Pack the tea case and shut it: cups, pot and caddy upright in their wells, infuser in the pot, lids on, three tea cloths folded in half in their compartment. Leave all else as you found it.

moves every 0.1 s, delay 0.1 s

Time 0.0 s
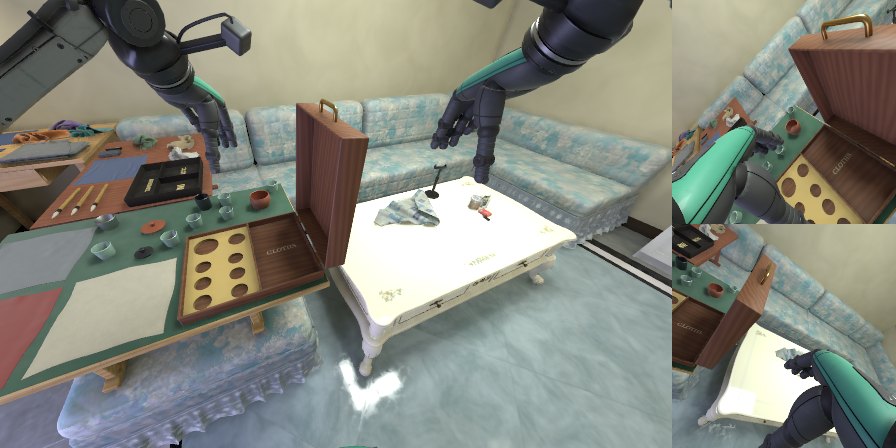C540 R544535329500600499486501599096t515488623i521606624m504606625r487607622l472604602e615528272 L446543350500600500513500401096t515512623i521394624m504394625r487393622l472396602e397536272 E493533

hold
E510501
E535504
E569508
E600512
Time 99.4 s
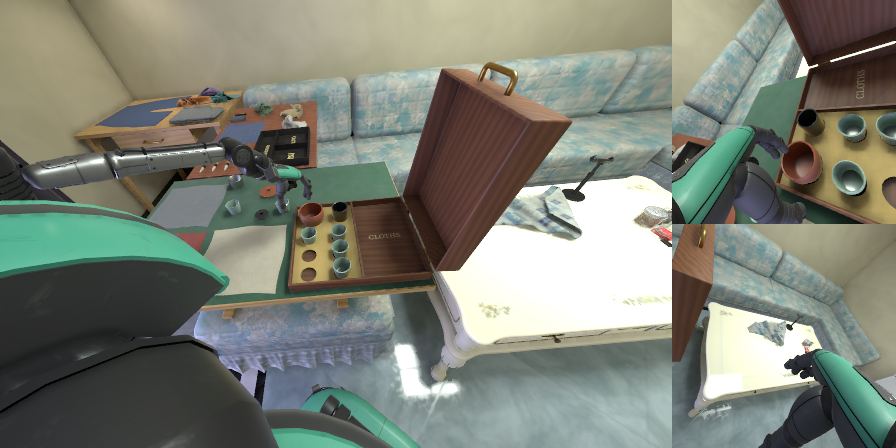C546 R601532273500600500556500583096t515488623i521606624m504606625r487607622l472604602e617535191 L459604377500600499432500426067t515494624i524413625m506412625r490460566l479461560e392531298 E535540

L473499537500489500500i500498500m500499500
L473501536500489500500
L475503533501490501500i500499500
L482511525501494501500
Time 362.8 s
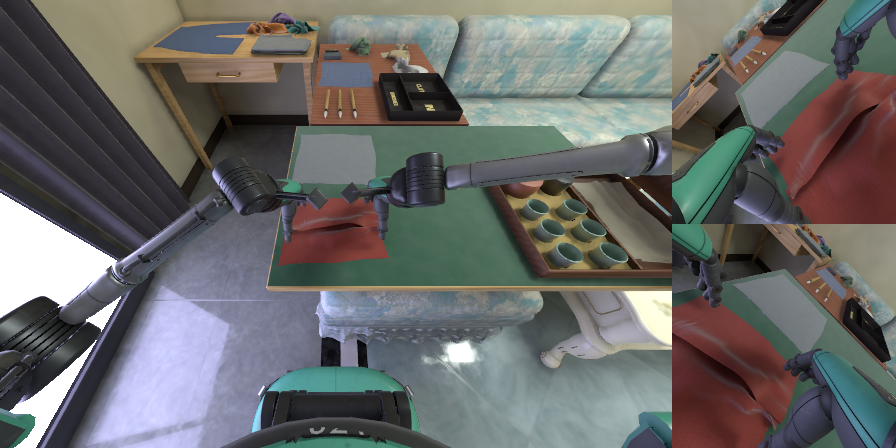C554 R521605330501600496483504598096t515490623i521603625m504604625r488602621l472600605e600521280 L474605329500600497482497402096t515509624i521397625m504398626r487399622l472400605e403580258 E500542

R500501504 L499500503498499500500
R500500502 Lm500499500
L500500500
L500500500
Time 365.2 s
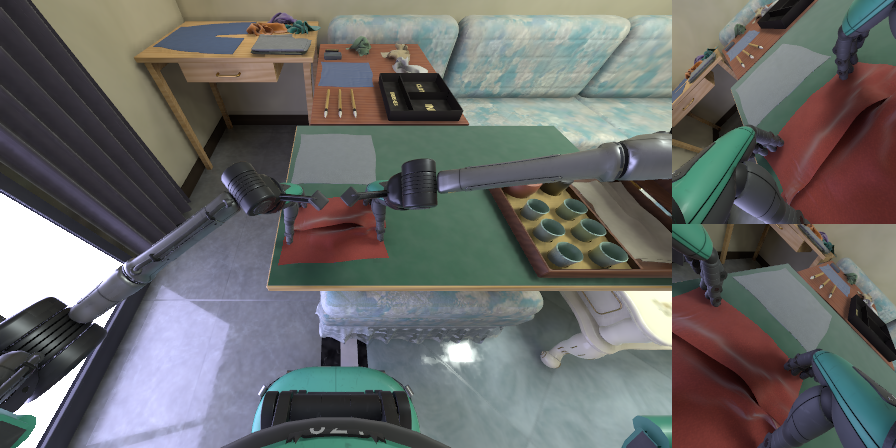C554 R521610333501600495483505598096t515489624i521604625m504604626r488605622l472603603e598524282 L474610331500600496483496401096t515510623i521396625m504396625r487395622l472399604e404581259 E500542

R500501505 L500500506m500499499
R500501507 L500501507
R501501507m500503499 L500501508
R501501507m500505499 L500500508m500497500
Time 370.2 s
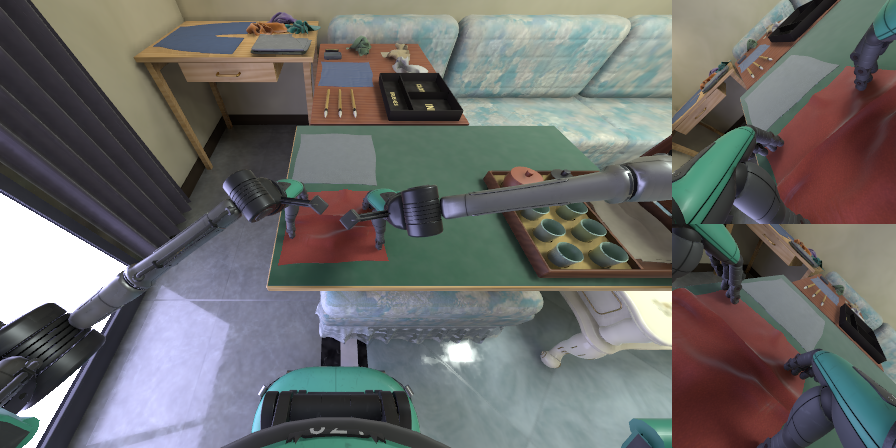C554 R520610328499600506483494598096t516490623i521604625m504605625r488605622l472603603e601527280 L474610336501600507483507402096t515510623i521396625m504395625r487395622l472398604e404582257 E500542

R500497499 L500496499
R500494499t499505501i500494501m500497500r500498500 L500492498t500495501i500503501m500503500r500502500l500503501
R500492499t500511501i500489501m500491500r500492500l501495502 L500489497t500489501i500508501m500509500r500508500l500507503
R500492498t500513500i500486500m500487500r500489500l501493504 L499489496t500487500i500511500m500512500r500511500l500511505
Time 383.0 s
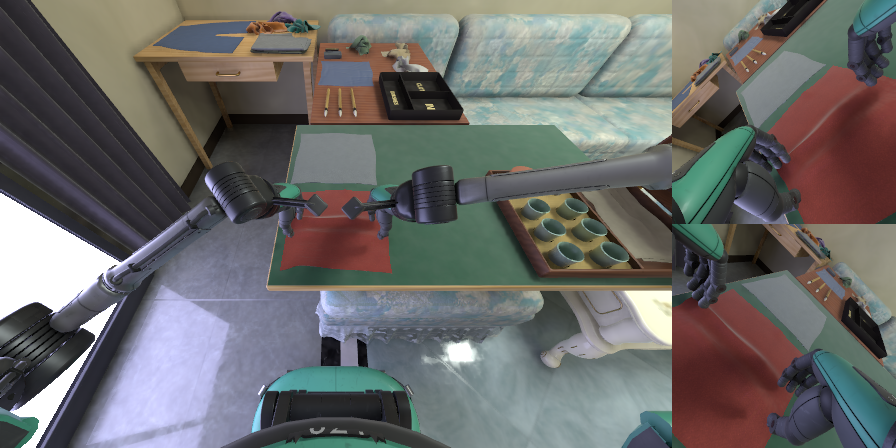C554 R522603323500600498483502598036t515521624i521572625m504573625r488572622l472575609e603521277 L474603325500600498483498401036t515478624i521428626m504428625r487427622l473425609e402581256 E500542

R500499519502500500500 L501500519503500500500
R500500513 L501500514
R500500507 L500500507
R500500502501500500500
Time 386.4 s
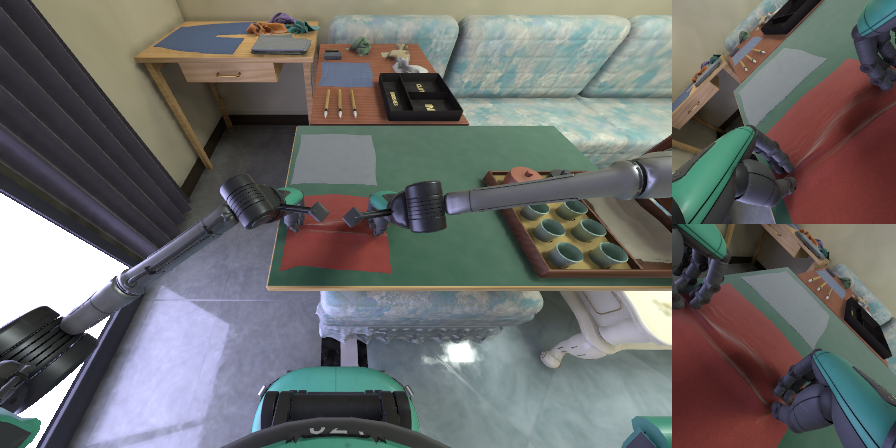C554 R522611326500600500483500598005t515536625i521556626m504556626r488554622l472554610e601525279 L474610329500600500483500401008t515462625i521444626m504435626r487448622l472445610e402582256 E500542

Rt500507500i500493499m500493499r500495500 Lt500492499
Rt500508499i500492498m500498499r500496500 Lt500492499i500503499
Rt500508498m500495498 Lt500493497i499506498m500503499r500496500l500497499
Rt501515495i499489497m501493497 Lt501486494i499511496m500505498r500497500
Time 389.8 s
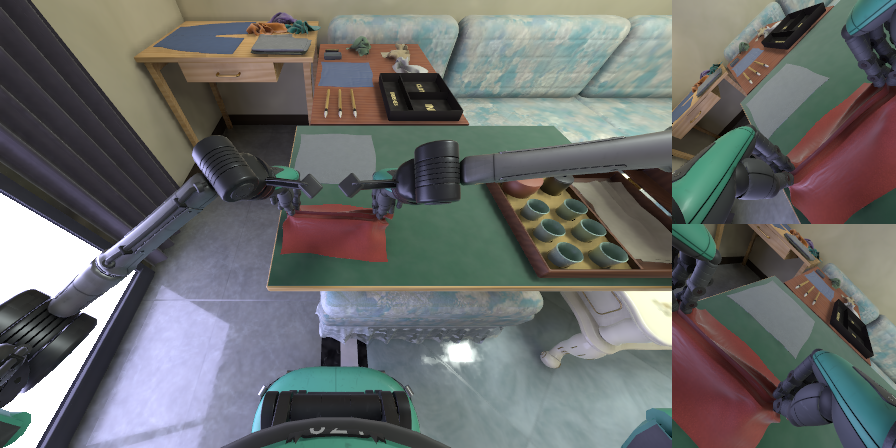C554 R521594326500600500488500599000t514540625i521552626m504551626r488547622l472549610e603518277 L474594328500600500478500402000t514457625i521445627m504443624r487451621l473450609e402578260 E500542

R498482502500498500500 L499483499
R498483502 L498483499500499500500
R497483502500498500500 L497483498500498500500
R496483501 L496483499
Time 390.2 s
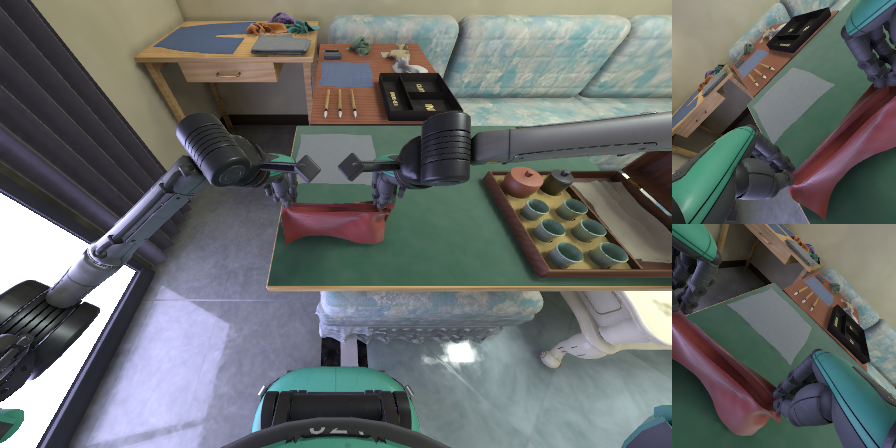C554 R521587326500600500485500599000t514540625i521552626m504551626r488547622l472549610e604515275 L473587327500600500480500402000t514457625i521445627m504443624r487451621l473450609e403577263 E500542

R494484501500498500500e496490500 L494484499500498500500e500497504
R492484501500499500500 L493485499e496492505
R490485498500504500500 L491485503500504500500
R489486494500508500500 L489486507500509500500
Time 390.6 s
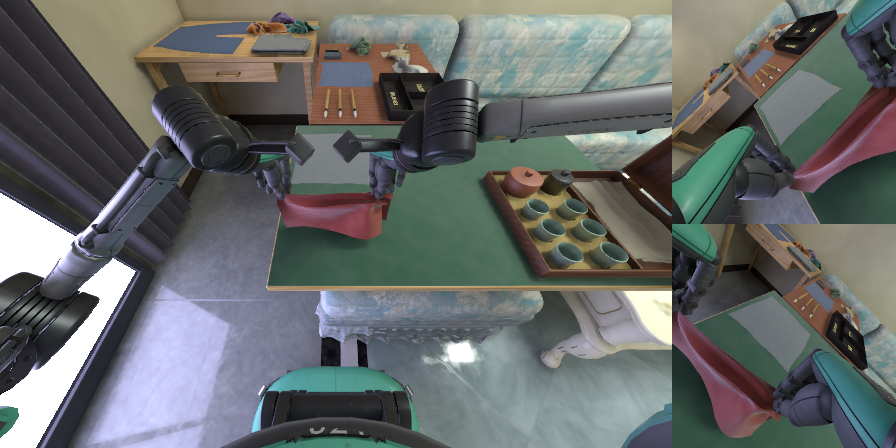C554 R519581327500600500483500599000t514540625i521552626m504551626r488547622l472549610e602511275 L472581327501600501483501402000t514457625i521445627m504443624r487451621l473450609e402574265 E500542

R487488491500510500500 L488487509500511500500
R485488491500511500500 L487489510500511500500
R482489492500512500500 L486490510500511500500
R481490492500512500500 L485491510500511500500
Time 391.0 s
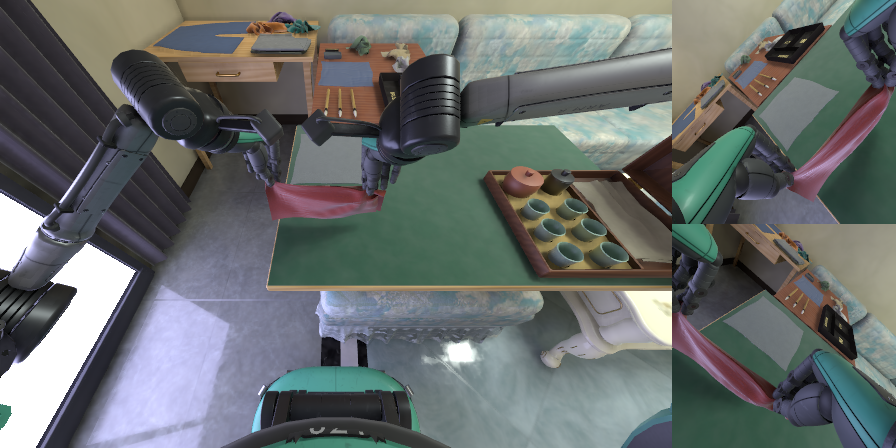C554 R513574324500600500497500600000t514540625i521552626m504551626r488547622l472549610e596507279 L466574330501600500468501405000t514457625i521445627m504443624r487451621l473450609e399570265 E500542

R480491491499511500500 L484491510500511500500
R479491492499511500500 L484491510500511500500
R478492492500511500500 L485491509500512500500
R478492492500511500500 L485491509500512500500
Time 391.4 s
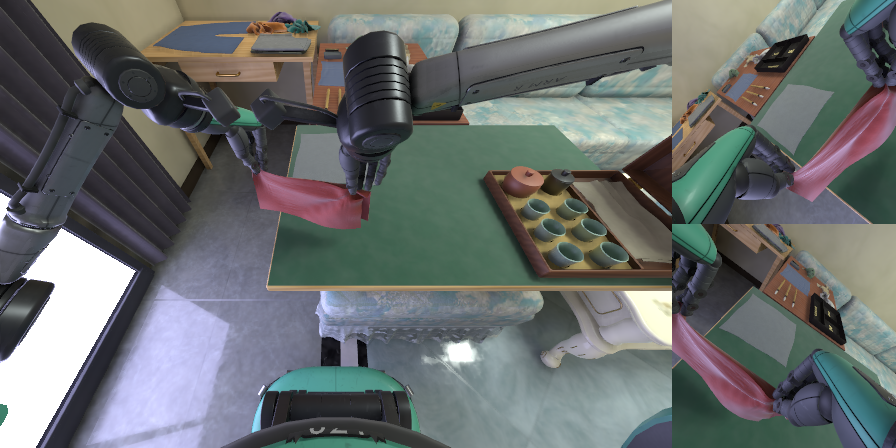C554 R504570320500600499514501599000t514540625i521552626m504551626r488547622l472549610e585503284 L460570335500600500453500412000t514457625i521445627m504443624r487451621l473450609e395567264 E500542

R478491492500511500500 L485492509501511500500
R478491493500512500500e468491506 L486492509501511500500
R478491493500512500500e467491504 L487492509500511500500
R478491493500511500500 L487491509500511500500
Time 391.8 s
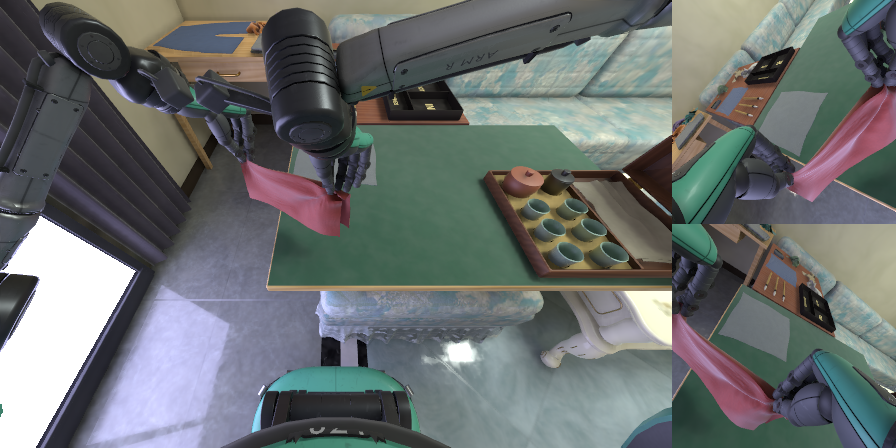C554 R495567317500600500531500595000t514540625i521552626m504551626r488547622l472549610e572500287 L453567338501600501438501421000t514457625i521445627m504443624r487451621l473450609e394565265 E500542

R477491493500511500500 L488491508500511500500
R476491494500511500500 L488491508500512500500
R476491493500511500500 L488491508500512500500
R476491493500511500500 L488492507500511500500
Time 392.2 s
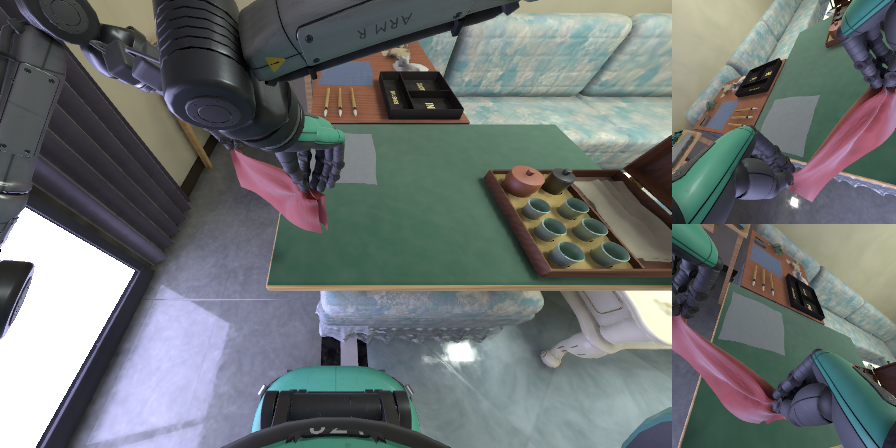C554 R485563314500600500547500588000t514540625i521552626m504551626r488547622l472549610e558497288 L448563342501600500426501433000t513457625i521445627m504443624r487451621l473450609e394562267 E500542

R476491494500512500500 L488492507500511501500
R475491495500512500500 L488491507500511501500
R475491495500511500500 L489491507500511500500
R475492495500511501500 L490492506500511500500
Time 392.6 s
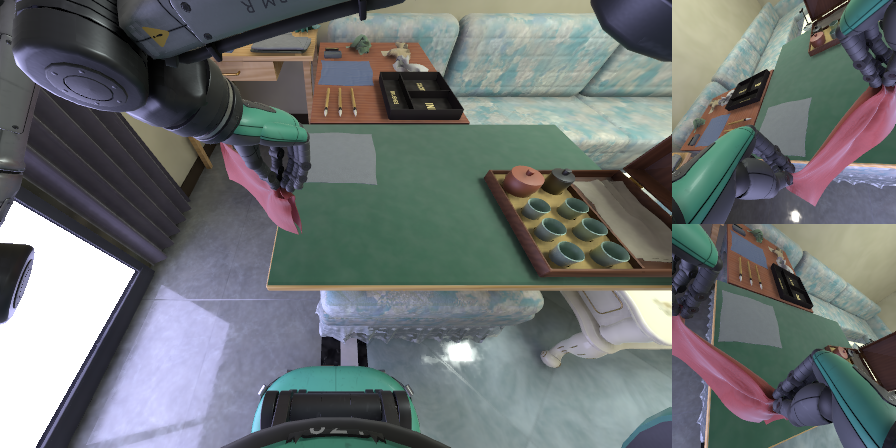C554 R476559311500600500560500580000t514540625i521552626m504551626r488547622l472549610e543497287 L443559345500600500417500445000t513456625i521445627m504443624r487451621l473450609e396558271 E500542

R478493496500510501500 L492493505500510500500
R483494497500508500500 L493494504500508500500
R491496498 L496496502500505500500
R497498499
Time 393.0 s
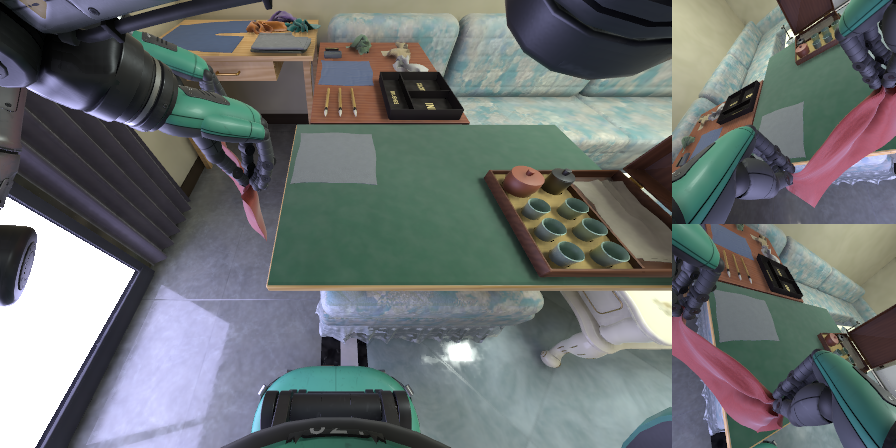C554 R465556309500600499572500569000t514540625i521552626m504550626r488547622l472549610e531498285 L439556347501600500409501459000t513456624i521445627m504443624r487451621l473450609e398555274 E500542

hold
hold
hold
hold
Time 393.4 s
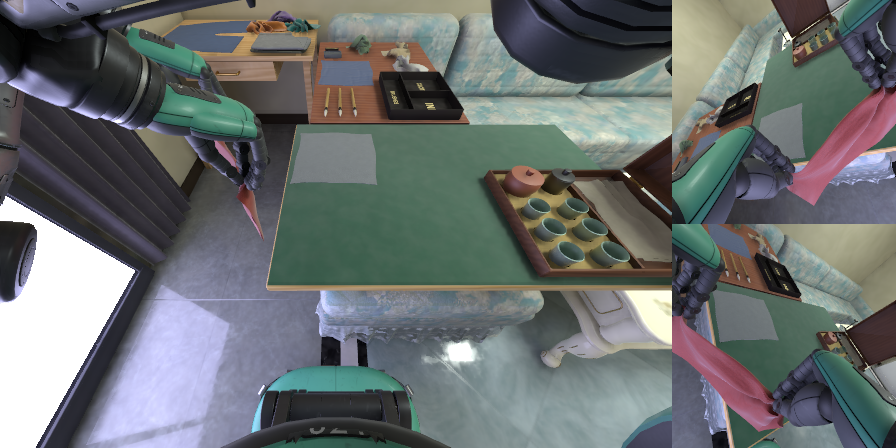C554 R464555309500600500573500569000t514540625i521552626m504550626r488547622l472549610e530498284 L438556348501600500408501461000t513456624i521445627m504443624r487451621l473450609e398554275 E500542

hold
hold
hold
hold
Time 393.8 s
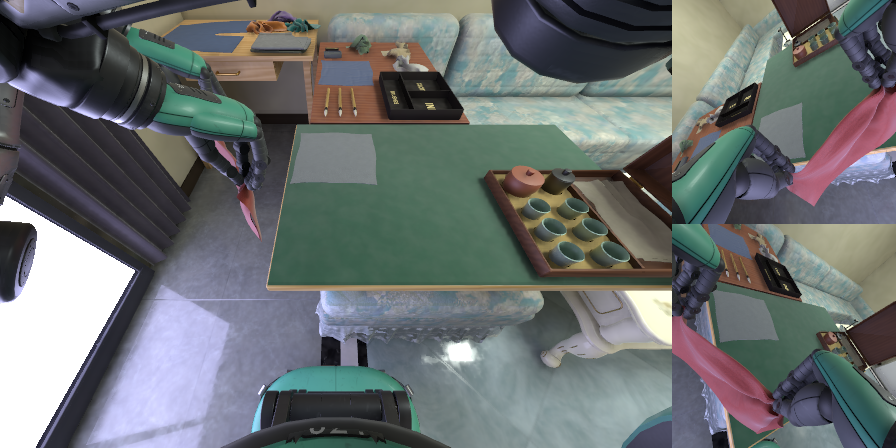C554 R464555309500600500573500569000t514540625i521552626m504550626r488547622l472549610e531498284 L438556348501600500408501461000t513456624i521445627m504443624r487451621l473450609e398554275 E500542

hold
hold
hold
hold
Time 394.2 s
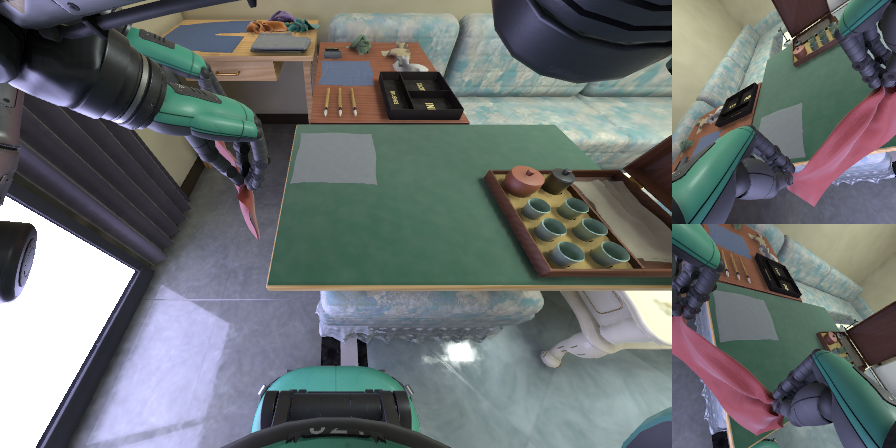C554 R464555309500600500573500569000t514540625i521552626m504550626r488547622l472549610e531498284 L438556348501600500408501461000t513456624i521445627m504443624r487451621l473450609e398554275 E500542

hold
hold
hold
hold
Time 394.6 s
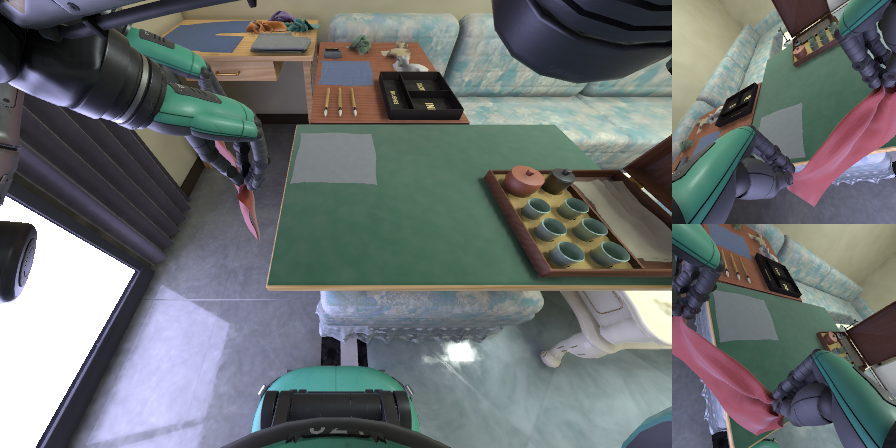C554 R464555309500600500573500569000t514540625i521552626m504550626r488547622l472549610e531498284 L438556348501600500408501461000t513456624i521445627m504443624r487451621l473450609e398554275 E500542

B501495497
B502484490
B502471481
B503459474
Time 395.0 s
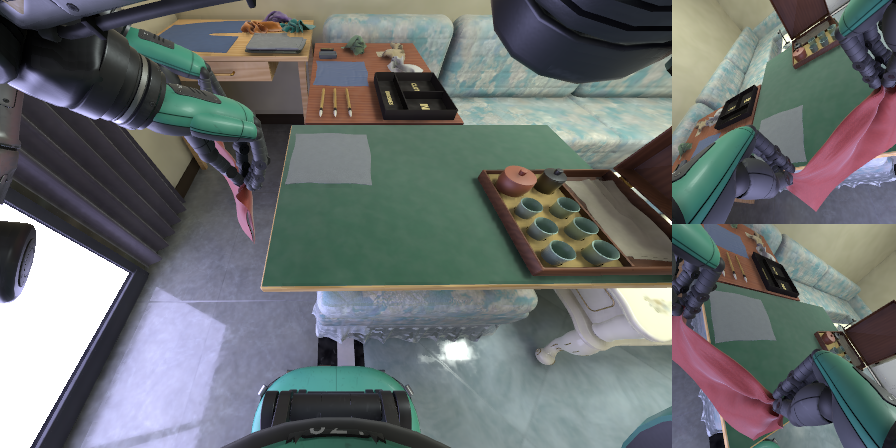C554 R465556309501600500573500569000t514540625i521552626m504550626r488547622l472549610e530498285 L439556348502600500408502461000t513456624i521445627m504443624r487451621l473450609e398555274 E500542

L507498500 B504449468
B505441463
B504438460
B504437460
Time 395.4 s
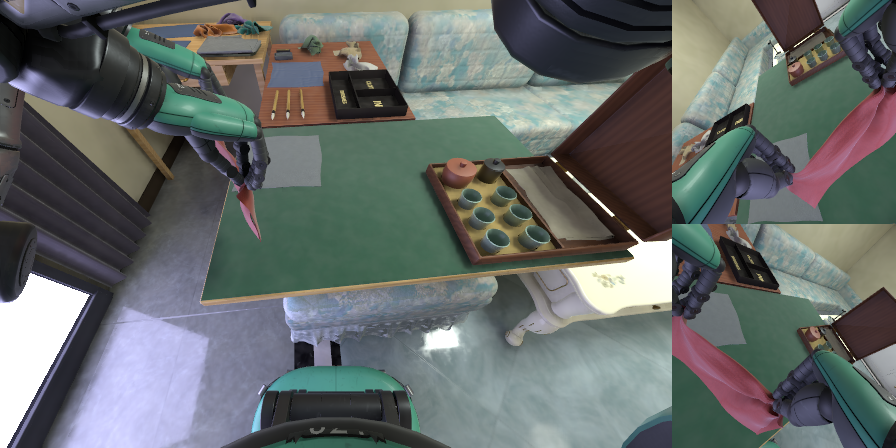C554 R464556309500600500573500569000t514540625i521552626m504550626r488547622l472549610e531498284 L439556348501600500408501461000t513456624i521445627m504443624r487451621l473450609e398555275 E500542

B504439461
B504444464
B503452469
B503463476
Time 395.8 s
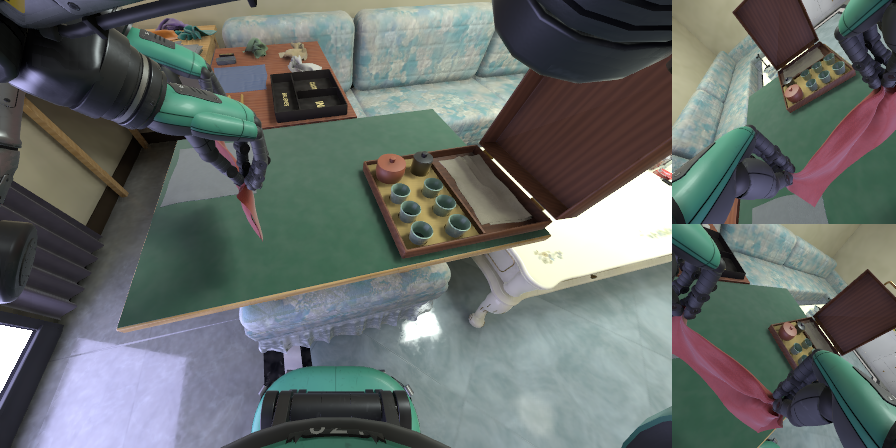C555 R464555309500600500573501569000t514540625i521552626m504550626r488547622l472549610e526498284 L438555348500600500408500461000t513456624i521445627m504443624r487451621l473450609e394554273 E500542

B503475483
B502487491
B502492494
B506487488
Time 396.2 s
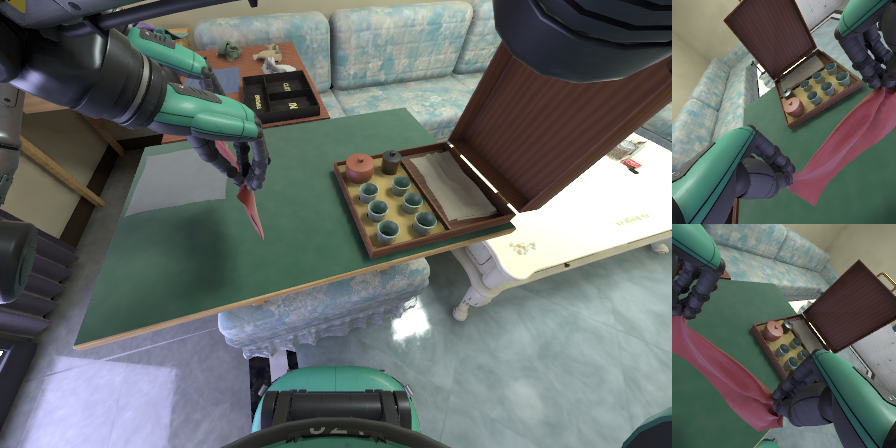C555 R464555309500600500573501569000t514540625i521552626m504550626r488547622l472549610e530498284 L438556348500600500408500461000t513456624i521445627m504443624r487451621l473450609e397554275 E500542

B513474476
B518461464
B522451456
B524446451
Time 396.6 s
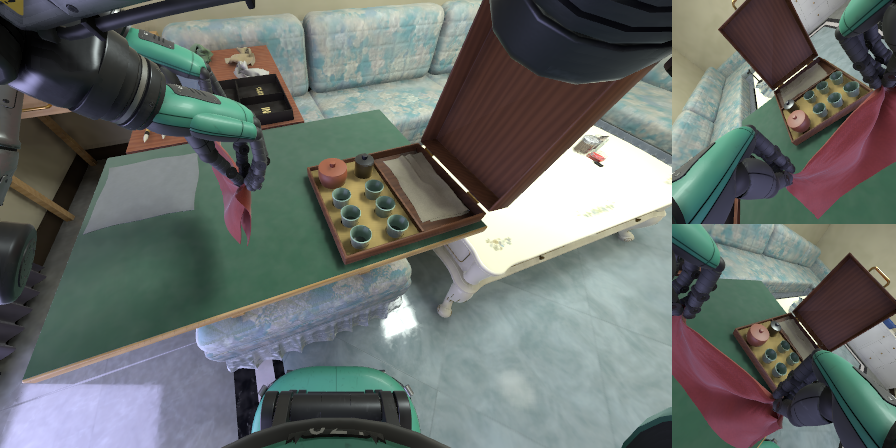C554 R465556309501600500573500569000t515540625i521552626m504550626r488547622l472549610e527498284 L439556348501600500408501461000t513456624i521445627m504443624r487451621l473450609e395555272 E500542

Lt504482493 B526444449
B525444449
B523448452
B520455458
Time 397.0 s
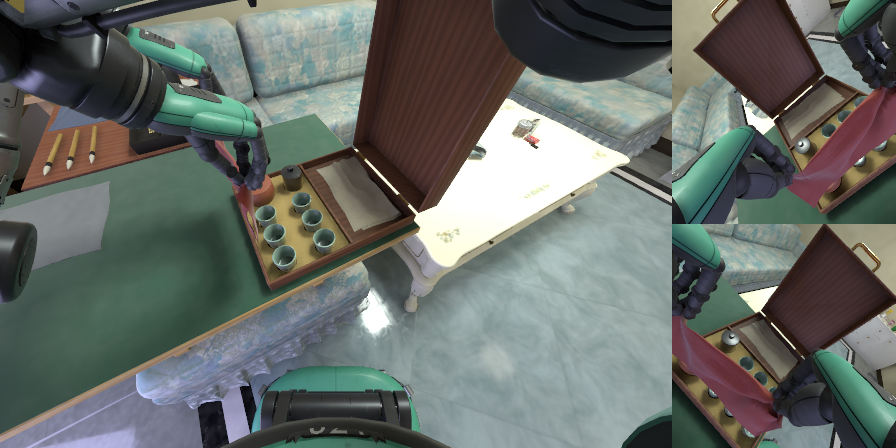C555 R464556309500600500573500569000t515540625i521552626m504550626r488547622l472549610e526498283 L439556348501600500408501461000t512455624i521445627m504442624r487451621l473450609e394554271 E500542

B516465466
B511476477
B505489489
hold
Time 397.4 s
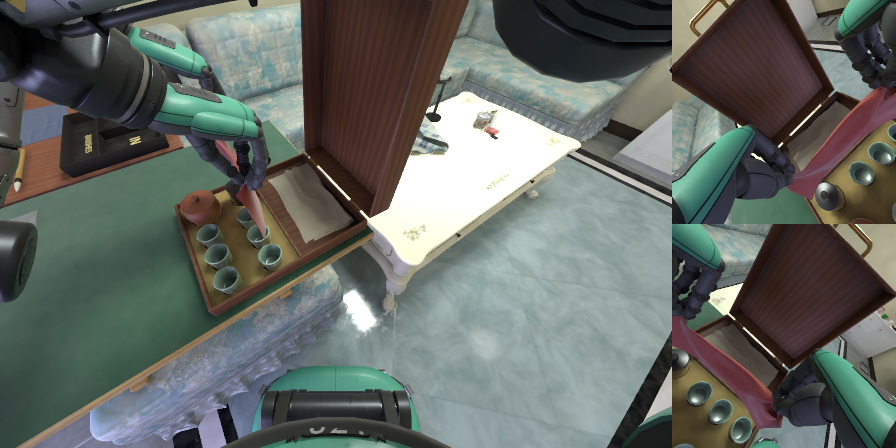C555 R464555309499600499573501569000t515540625i521553626m504550626r488547622l472549610e529498284 L438556348500600500408500461000t512455624i521445627m504442624r487451621l473450609e396554274 E500542

hold
hold
hold
hold
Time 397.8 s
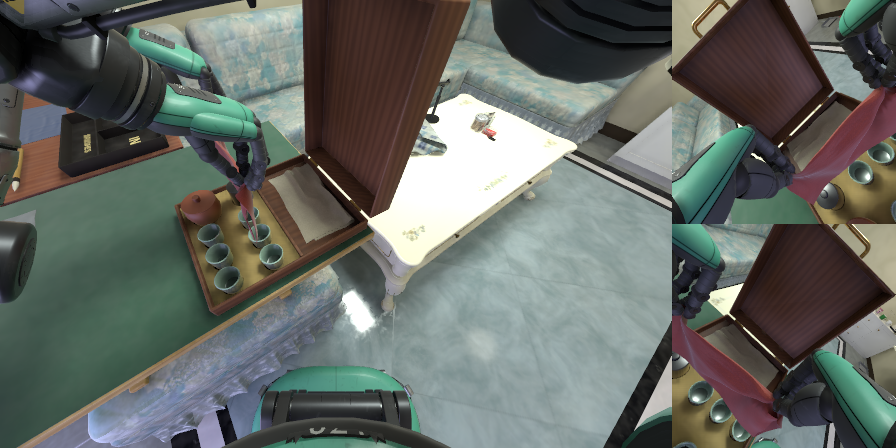C554 R464556309500600500573500569000t515540625i521553626m504550626r488547622l472549610e531498285 L439556348501600500408501461000t512455624i521445627m504442624r487451621l473450609e399555275 E500542

hold
hold
hold
hold
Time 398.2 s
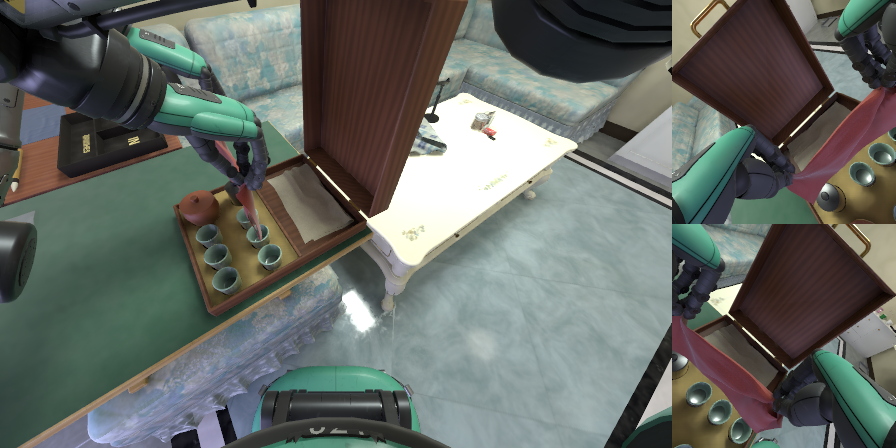C554 R464555309500600500573500569000t515540625i521553626m504550626r488547622l472549610e531498284 L439556348501600500408501461000t512455624i521445627m504442624r487451621l473450609e398554275 E500542

hold
hold
hold
hold
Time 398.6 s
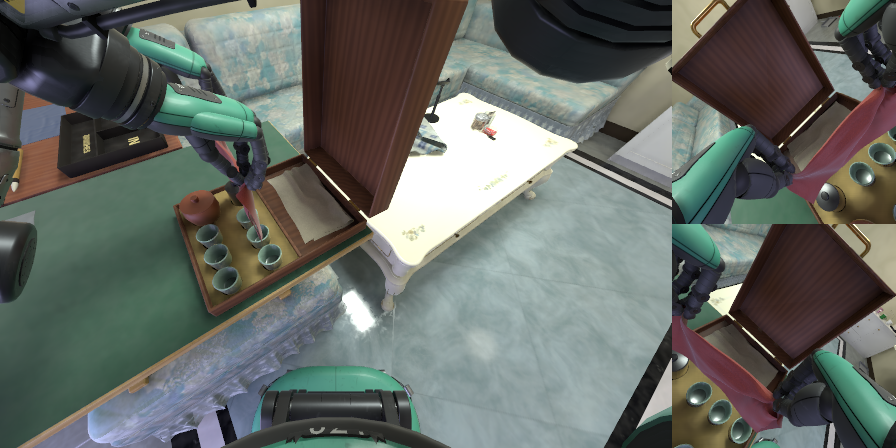C554 R464555309500600500573500569000t515540625i521553626m504550626r488547622l472549610e530498284 L438556348501600500408501461000t512455624i521445627m504442624r487451621l473450609e398554275 E500542

hold
hold
hold
hold
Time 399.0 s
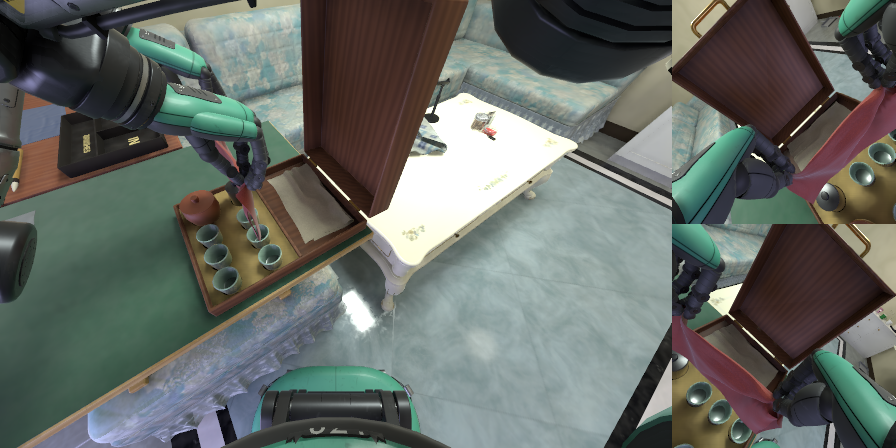C554 R464555309500600500573500569000t515540625i521553626m504550626r488547622l472549610e531498284 L439556348501600500408501461000t512455624i521445627m504442624r487451621l473450609e398554275 E500542

R504504502 L504503502
R507508504 L508507505
R510510506 L510510507500499500500
R511511507500499500500 L511510507
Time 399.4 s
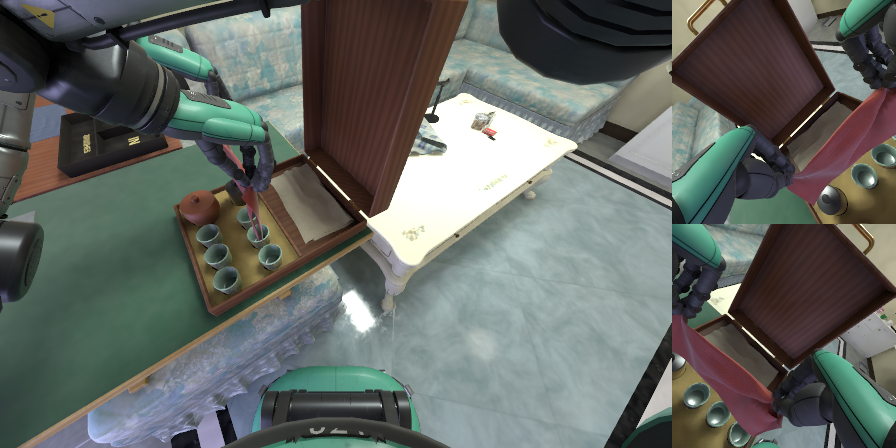C554 R466558310500600500573500569000t515540625i521553626m504550626r488547622l472549610e532499285 L441558349501600500408501461000t512455624i521445627m504442624r487451621l473450609e399555275 E500542

R511512507e511509508 L511511507
R510512506e511515510 L511511507500499501500
R510512506e511512508 L511511506
R509513505e509507505 L510512505
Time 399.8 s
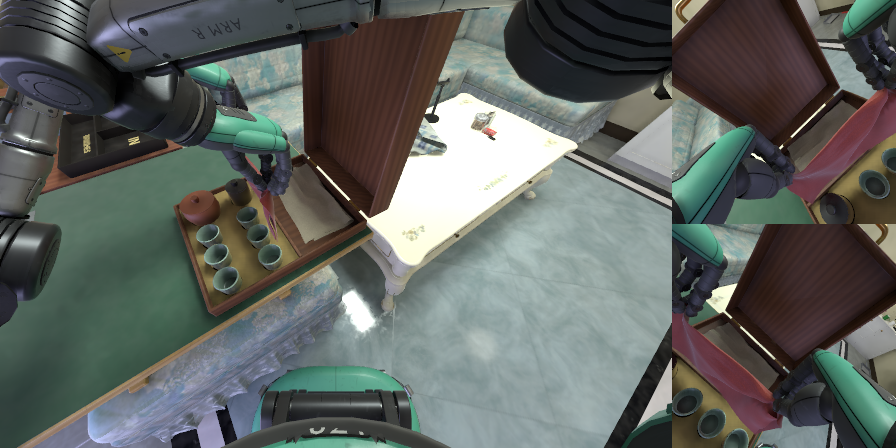C554 R470562313500600500572500569000t515540625i521553626m504550626r488547622l472549610e536503288 L444562352500600500409500459000t512455624i521445627m504442624r487451621l473450609e402557277 E500542

R507512504501499500500e507508505 L507511504
R505512502e505512507 L505512503
R504512502e504512505 L504512502
R503512502e501511504 L503511502
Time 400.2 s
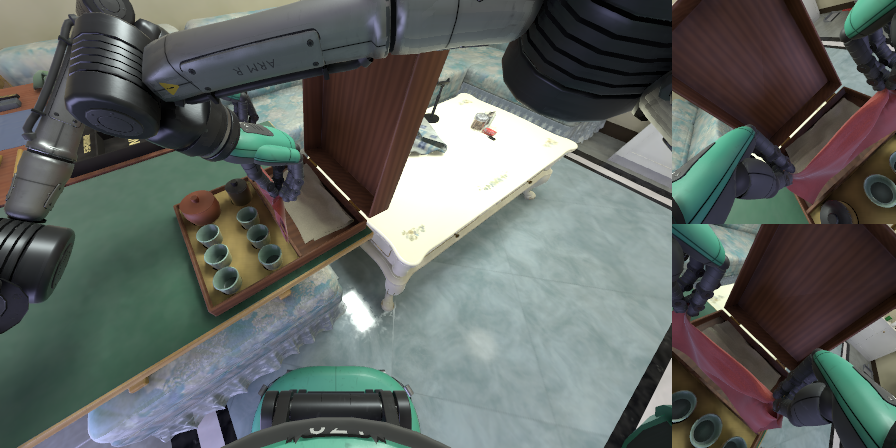C554 R474568315500600500571500570000t515540625i521553626m504550626r488547622l472549610e540507291 L448568354500600500409500459000t512455624i521445627m504442624r487451621l473450609e403559277 E500542

R502512501e500512504 L502512501
R502511501e501509503 L501511501
R502513500e502509503 L502512501
R502512501e501510503 L503512501
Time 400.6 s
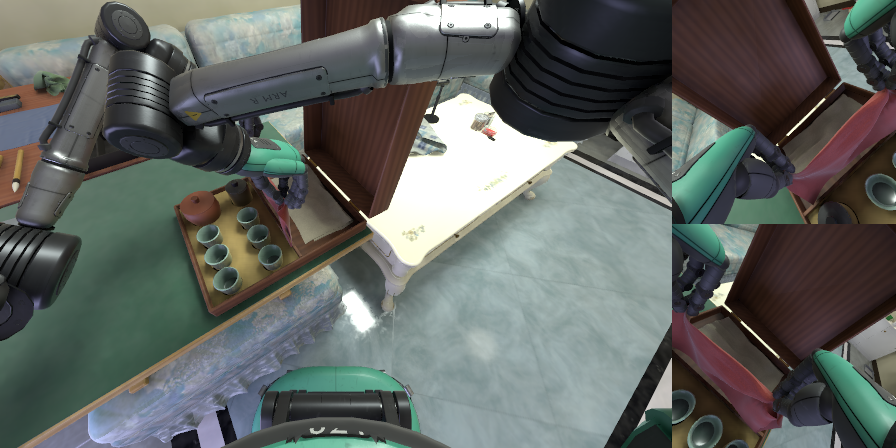C554 R474574315500600500571500570000t515540625i521553626m504550626r488547622l472549610e540511293 L449573355500600500409500459000t512455624i521445627m504442624r487451621l473450609e404561276 E500542

R504511503e503513504 L504511502500500499500
R506510503e504513504 L505509503
R507510504500500499500e505511503 L506509504501500499500
R507508505e505511503 L507508504
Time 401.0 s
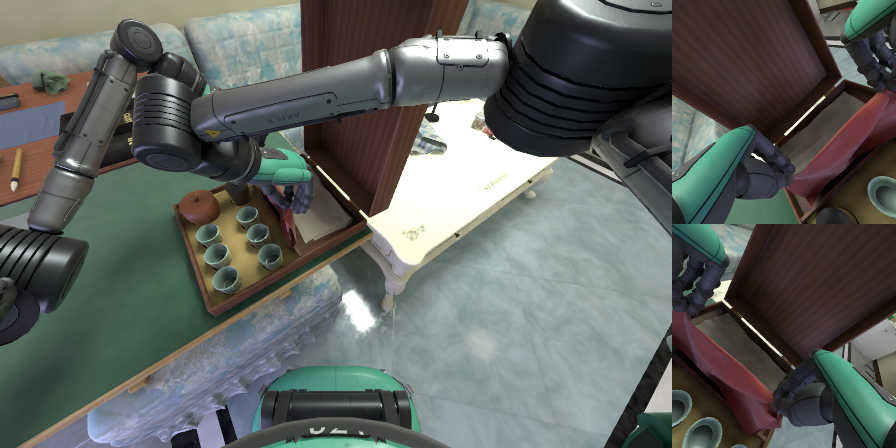C555 R476578316500600500571500570000t515540625i521553626m504550626r488547622l472549610e542516294 L451578356501600500409501459000t512455624i521445627m504442624r487451621l473450609e405563276 E500542

R508508504501500499500e505507502 L507508504501500499500
R508508504 L508509505501499498500
R507507505 L508507505
R507509505500500499500e503497500 L508508504501500499500
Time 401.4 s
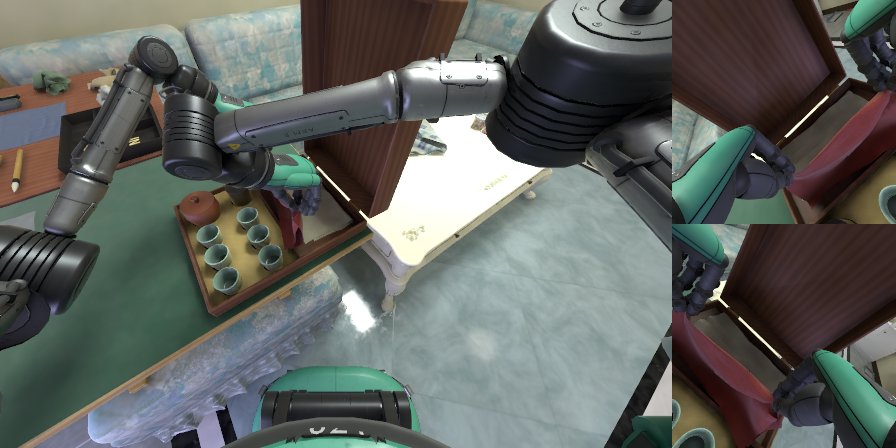C554 R479582318501600501571499570000t515540625i521553626m504550626r488547622l472549610e544519295 L454581358502600502409503459000t512455624i521445627m504442624r487451621l473450609e406564276 E500542

R508508505e502493499 L507507505502500499500
R508507505501501499500e503493499 L507508505502500498500
R508507504 L507508505
R508509504 L508509504500500499500
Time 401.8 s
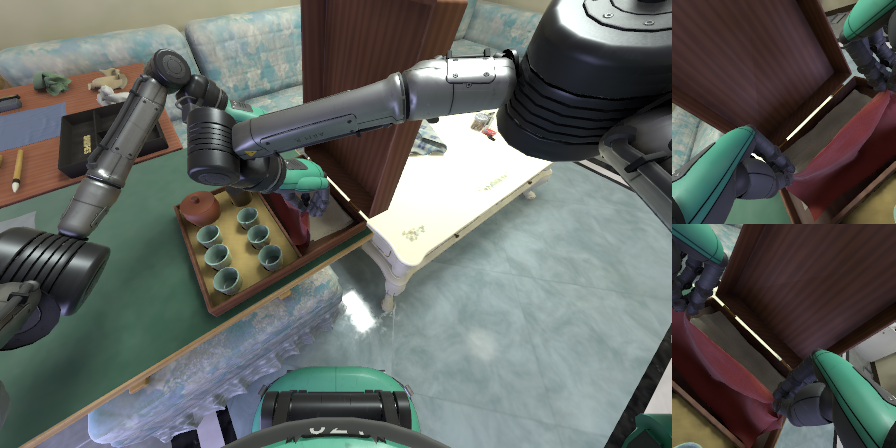C554 R483586321502600502572497570000t515540625i521553626m504550626r488547622l472549610e546518295 L457585361505600504409506459000t512455624i521445627m504442624r487451621l473450609e408566277 E500542

R508508505500500499500 L508507505501500499500
R507508505 L508508505501500498500
R507508505501500499500 L507509504501500498500
R508508505 L507508504
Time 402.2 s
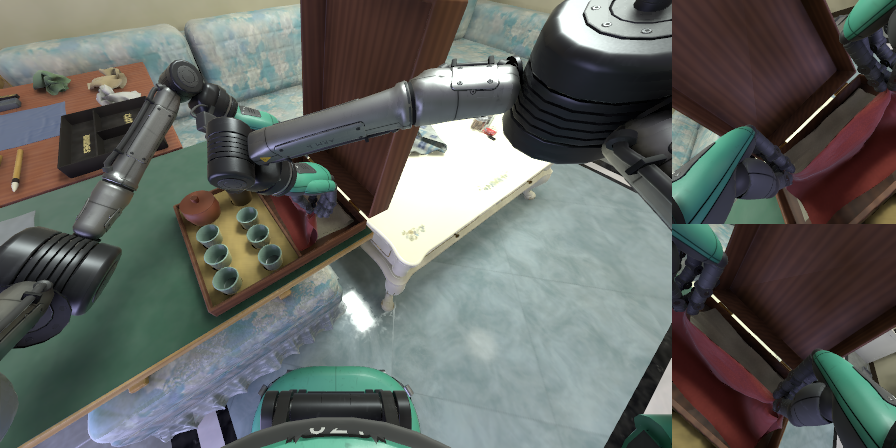C554 R486590323503600502572496570000t515540625i521553626m504550626r488547622l472549610e548519295 L460589363507600504409508459000t512455624i521445627m504442624r487451621l473450609e411567277 E500542

R508508505 L508508505501500499500
R508508505 L508507505502500499500
R508508505501499499500 L507507504502500499500
R507507504 L507507504501500499500
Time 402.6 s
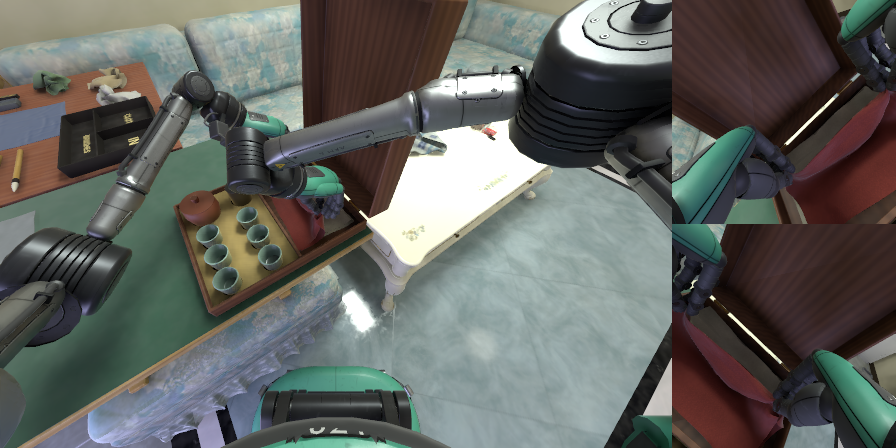C554 R489593325504600502572496570000t515540625i521552626m504550626r488547622l472549610e550520296 L463592365508599506409510459000t512455624i521445627m504442624r487451621l473450609e413568278 E500542

R504504502 L505505503
hold
hold
hold
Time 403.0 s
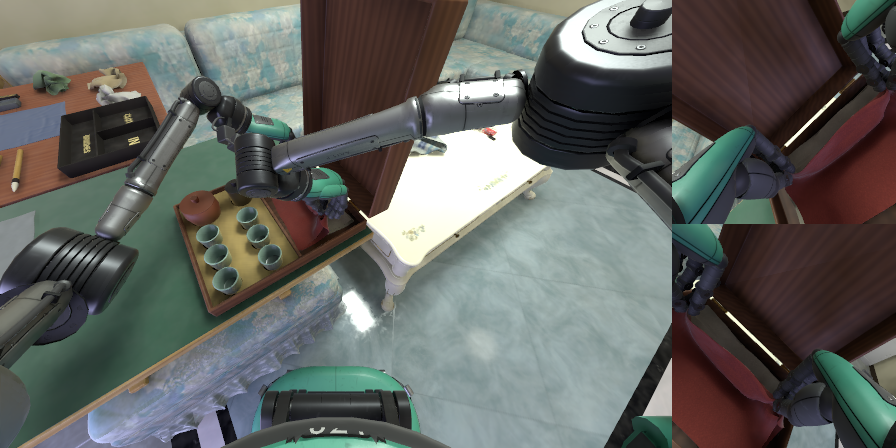C554 R491595327505600503571494570000t515540625i521552626m504550626r488547622l472549610e551521296 L465594366509599507409511459000t512455624i521445627m504442624r487451621l473450609e415569278 E500542

hold
R503502502501500499500 L503502502501500498500
R506505504501500498500 L506505504
R507507505501501497500 L508506505501500498500
R508506505502501497500 L508506505502500498500
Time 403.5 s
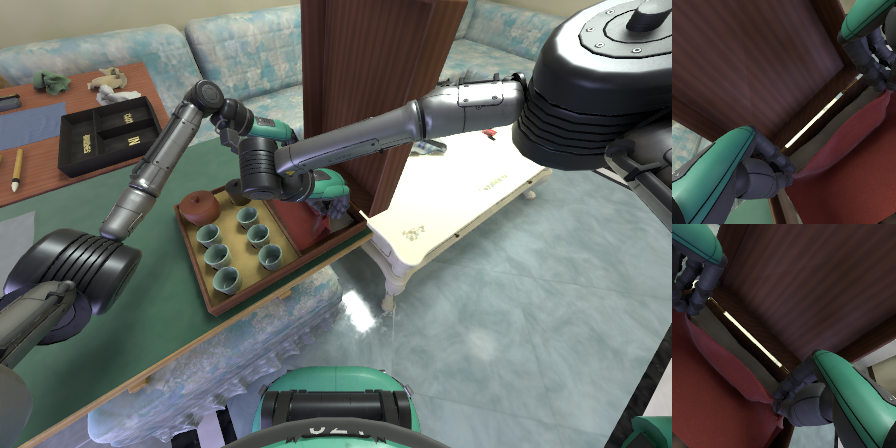C554 R492596328507600504571492570000t515540625i521552626m504550626r488547622l472549610e551521296 L467596367511599508410513459000t512455624i521445627m504442624r487451621l473450609e416569278 E500542

R508506504502500498500 L508506505502500497500
R508506504502500498500 L508507505502500497500
R507507505502500497500 L509507505502500497500
R507507505502500497500 L508507505502500498500
